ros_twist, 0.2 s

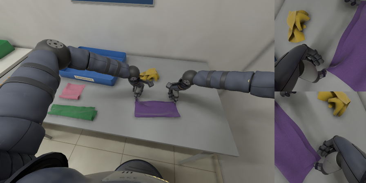R 555 -147 47, -32 -17 -93, 83 42 -36, 24, tips 15 28 124, 21 66 125, 4 66 125, -13 67 122, -28 68 109. L 543 87 47, -33 14 -93, -88 32 36, 18, tips 15 -30 124, 21 -63 125, 4 -64 125, -13 -64 122, -28 -66 109. Base. Head 10 52. Camera 124 13 643, 61 11 -79, 17 -98 0

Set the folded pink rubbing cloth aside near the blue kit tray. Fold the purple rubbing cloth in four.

right_twist: {linear: {x: -0.032, y: -0.031, z: 0.064}, angular: {x: 0.22, y: -0.46, z: -0.07}}
right_gripper: {position: 0.027}
right_thumb: {thumb_x: -0.001, thumb_y: -0.010, thumb_z: 0.000}
right_index: {index_x: 0.000, index_y: 0.010, index_z: 0.000}
right_middle: {middle_x: 0.000, middle_y: 0.010, middle_z: 0.000}
right_ring: {ring_x: 0.000, ring_y: 0.010, ring_z: 0.000}
right_little: {little_x: 0.000, little_y: 0.010, little_z: 0.000}
left_twist: {linear: {x: -0.035, y: 0.030, z: 0.066}, angular: {x: -0.14, y: -0.45, z: 0.35}}
left_gripper: {position: 0.019}
left_thumb: {thumb_x: 0.000, thumb_y: 0.000, thumb_z: 0.000}
left_index: {index_x: 0.000, index_y: 0.000, index_z: 0.000}
left_middle: {middle_x: 0.000, middle_y: 0.000, middle_z: 0.000}
left_ring: {ring_x: 0.000, ring_y: 0.000, ring_z: 0.000}
left_little: {little_x: 0.000, little_y: 0.000, little_z: 0.000}
cmd_vel: {linear: {x: 0.000, y: 0.000}, angular: {z: 0.00}}
head: {pan: 0.00, tilt: 0.00}
